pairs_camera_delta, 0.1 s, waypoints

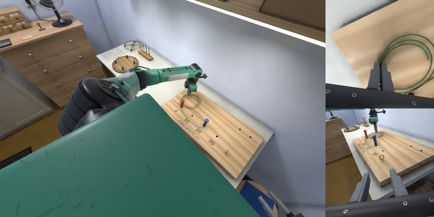R 420 360 513, -30 -59 75, 95 -26 17, 41. L 195 -111 949, -1 57 82, 14 82 -56, 3. Base. Camera 779, 0 -57 -82

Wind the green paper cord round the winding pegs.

R: position x=+0 y=-1 z=+0 rotation rx=+0.0 ry=+0.2 rz=-0.2 | L: position x=+19 y=+24 z=-3 rotation rx=+0.0 ry=+2.6 rz=+3.0 grip=-3 | base forward=+0 left=+0 turn_left=+0.0
